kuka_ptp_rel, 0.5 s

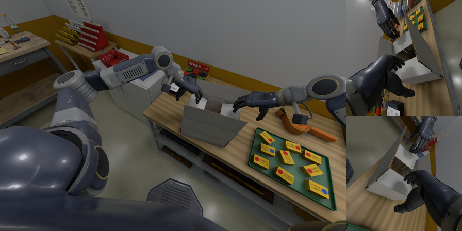R joints 60 84 -80 93 105 -70 -49, 496 -202 237, 13 -6 -99, 24 97 -2, 82, tips 15 -2 124, 21 95 125, 4 93 125, -13 96 122, -28 97 106. L joints 40 85 -80 92 97 -65 -33, 503 71 237, 13 4 -99, -19 98 1, 82, tips 15 2 125, 21 -96 125, 4 -95 125, -13 -93 122, -27 -97 106. Torso joints 654. Base. Head 17 54. Camera 104 21 655, 56 17 -81, 30 -96 0

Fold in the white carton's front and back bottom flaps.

R: PTP_REL {A1 2.04, A2 5.71, A3 9.12, A4 9.47, A5 5.51, A6 -2.21, A7 5.94}
R: GRIP(82.2)
R: SET_middle({middle_x 0.0, middle_y 2.4, middle_z 0.1})
L: PTP_REL {A1 -9.83, A2 6.86, A3 7.99, A4 -16.43, A5 10.74, A6 -6.80, A7 -6.12}
L: GRIP(82.7)
L: SET_ring({ring_x 0.5, ring_y -1.0, ring_z -0.4})
SET_torso({t1 -1.0})
